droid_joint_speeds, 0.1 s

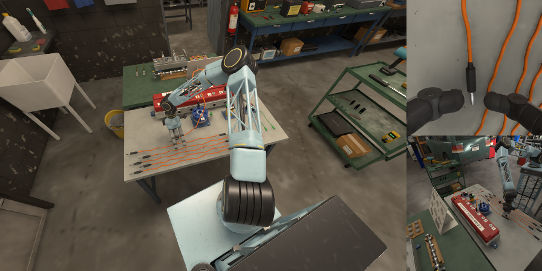R joints 33 69 51 101 -63 51 -130, 696 48 63, -10 6 -99, -99 4 11, 22, tips 0 -24 158, 30 124 158, 0 21 160, -30 124 157. Torso joints 633. Base. Camera 5 170 975, 53 -27 -81, -45 -89 0

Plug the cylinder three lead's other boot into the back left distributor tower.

[0.02, 0.15, -0.03, -0.05, -0.16, -0.01, -0.06, 0.86, 0.000, 0.000, 0.000, 0.000, 0.000, 0.000, 0.000, 0.000, 0.000, 0.000, 0.000, 0.000, -0.001, 0.000, 0.000, 0.00]
